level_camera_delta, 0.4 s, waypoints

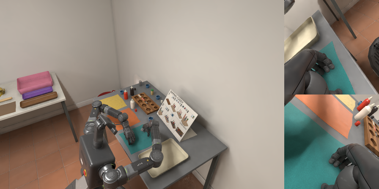R 8 1266 1158, 0 100 0, -48 0 87, 48, tips 15 16 124, 21 78 125, 4 78 125, -12 79 122, -28 81 109. L -152 1266 1067, 1 100 -1, -49 1 87, 48, tips 15 -16 124, 21 -78 125, 4 -79 125, -12 -79 122, -27 -81 109. Base. Camera 1281, -1 58 81, 100 2 0

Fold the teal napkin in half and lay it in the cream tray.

R500502500500500501501t500500500i500500500m500500500r500501500 L500502500499500499501t500500501i500500500r500499500l500499500 B500500500
